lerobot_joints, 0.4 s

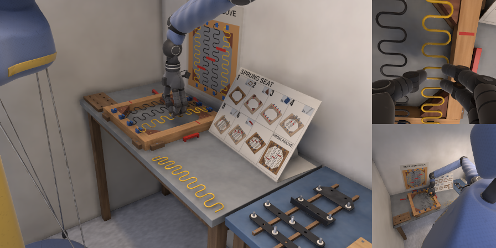R joints 81 59 -112 120 -66 -19 -101, 549 -357 92, 0 -1 -100, -38 -93 1, 23, tips 0 -24 177, 15 22 178, -15 22 178. Torso joints 886. Base. Camera -541 -1128 696, 75 49 -45, 55 -84 0
{"j1.pos": 80.6, "j2.pos": 59.5, "j3.pos": -111.8, "j4.pos": 119.7, "j5.pos": -66.4, "j6.pos": -19.1, "j7.pos": -100.5, "grip.pos": 15, "thumb_x.pos": 0.0, "thumb_y.pos": -23.7, "thumb_z.pos": 176.6, "index_x.pos": 15.2, "index_y.pos": 22.4, "index_z.pos": 177.6, "middle_x.pos": -15.2, "middle_y.pos": 21.9, "middle_z.pos": 177.7, "t1.pos": 885.9, "forward.pos": 0.0, "left.pos": 0.0, "turn_left.pos": 0.0}

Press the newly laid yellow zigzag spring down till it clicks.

{"j1.pos": 80.8, "j2.pos": 59.9, "j3.pos": -111.5, "j4.pos": 120.1, "j5.pos": -66.5, "j6.pos": -18.7, "j7.pos": -100.6, "grip.pos": 15, "thumb_x.pos": 0.0, "thumb_y.pos": -23.6, "thumb_z.pos": 176.3, "index_x.pos": 15.2, "index_y.pos": 21.4, "index_z.pos": 178.6, "middle_x.pos": -15.2, "middle_y.pos": 22.2, "middle_z.pos": 178.2, "t1.pos": 885.7, "forward.pos": 0.0, "left.pos": 0.0, "turn_left.pos": 0.0}
